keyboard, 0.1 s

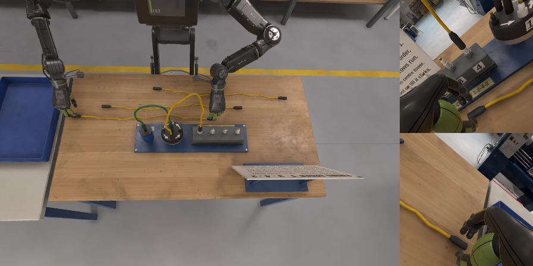R -556 1057 532, 1 100 0, 0 0 -100, 30, tips 15 24 124, 24 69 126, 6 69 125, -10 40 66, -22 39 59. L 119 1051 529, 0 100 -1, -1 1 100, 30, tips 15 -24 125, 23 -69 126, 7 -70 125, -10 -40 66, -21 -39 60. Base. Camera 1111, 5 93 37, 100 -6 0

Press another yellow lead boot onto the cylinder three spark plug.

-
